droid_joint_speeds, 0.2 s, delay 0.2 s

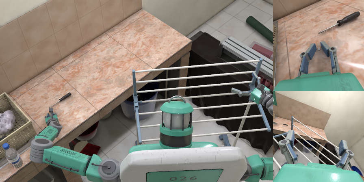R joints 152 100 77 137 -79 -44 -169, 375 -350 529, 82 56 -7, 57 -81 13, 116. L joints 93 71 45 80 -16 24 131, 595 708 16, 83 31 -47, 35 -94 0, 16. Torso joints 231. Base. Camera -669 139 1821, 62 1 -79, -3 -100 -4

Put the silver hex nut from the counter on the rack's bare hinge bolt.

[0.00, -0.01, -0.01, 0.00, -0.01, 0.01, 0.01, 0.00, -0.06, -0.04, 0.02, -0.05, -0.04, 0.01, 0.05, 0.86, 0.000, 0.000, 0.000, 0.00]
